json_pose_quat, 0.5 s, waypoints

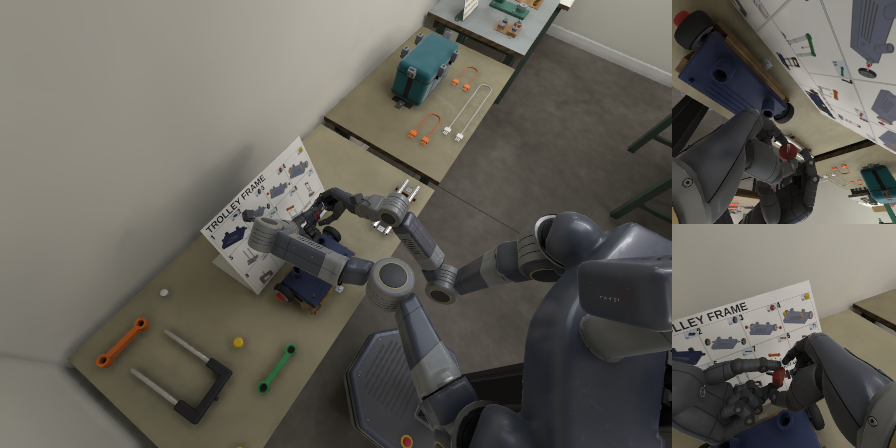R 601 -103 204, 43 56 -71, 79 -61 0, 28, tips 15 17 125, 15 76 125, 6 43 74, -10 40 66, -21 39 60. L 607 -89 200, -4 -99 -17, 20 -17 97, 14, tips 17 -27 124, 15 -66 125, 7 -46 63, -10 -43 55, -22 -42 50. Base. Camera 348 323 1016, 21 -46 -87, -82 -56 10
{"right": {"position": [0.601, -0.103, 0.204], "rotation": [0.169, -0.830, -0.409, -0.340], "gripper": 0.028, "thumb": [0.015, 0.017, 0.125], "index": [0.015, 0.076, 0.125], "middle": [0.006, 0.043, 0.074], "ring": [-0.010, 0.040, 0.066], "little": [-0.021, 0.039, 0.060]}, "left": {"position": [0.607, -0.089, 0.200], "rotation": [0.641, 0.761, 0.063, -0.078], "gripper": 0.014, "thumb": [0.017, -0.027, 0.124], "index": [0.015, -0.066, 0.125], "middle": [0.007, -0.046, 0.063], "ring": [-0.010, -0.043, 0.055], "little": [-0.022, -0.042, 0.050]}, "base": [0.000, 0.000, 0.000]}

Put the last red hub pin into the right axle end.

{"right": {"position": [0.602, -0.103, 0.204], "rotation": [0.168, -0.830, -0.409, -0.340], "gripper": 0.000, "thumb": [0.015, 0.029, 0.125], "index": [0.015, 0.065, 0.126]}, "left": {"position": [0.606, -0.089, 0.200], "gripper": 0.000, "thumb": [0.016, -0.039, 0.121], "index": [0.017, -0.054, 0.121], "ring": [-0.011, -0.043, 0.056]}}
